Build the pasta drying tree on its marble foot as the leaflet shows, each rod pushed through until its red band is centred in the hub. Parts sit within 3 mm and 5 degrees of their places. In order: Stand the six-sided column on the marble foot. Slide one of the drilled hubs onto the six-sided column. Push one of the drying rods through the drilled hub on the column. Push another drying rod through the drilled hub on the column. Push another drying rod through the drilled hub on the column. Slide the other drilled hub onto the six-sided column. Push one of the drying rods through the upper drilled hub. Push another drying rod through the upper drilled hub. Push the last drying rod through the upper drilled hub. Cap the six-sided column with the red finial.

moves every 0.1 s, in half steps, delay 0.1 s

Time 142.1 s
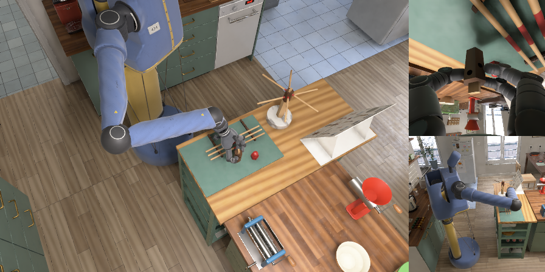C560 R555861436549585479540500592032t500467659i515522660m485522660e421759400

hold
hold
hold
hold
R511484515m500492496
R524472530
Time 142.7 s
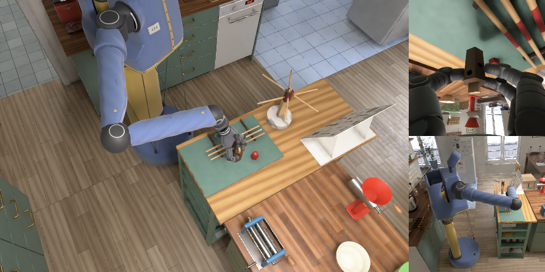C560 R555858436549585479540500592033t500467659i515522660m485522660e421757400

R541458548
R550446559500502500500e572474515
R559434567500506500500e590462519
R563426572501508502500
R564422574503510501500
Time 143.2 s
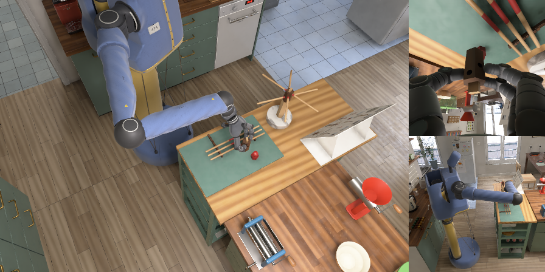C560 R566847447549584478542499591032t500467659i515522660m485522660e438751403

R564416570502510499500
R561416567500510500500e596446543
R559414567501510502500t500509498i500491496m500491496e590440547
R561412567502510499500e585446549
R561414567502510499500e582450554
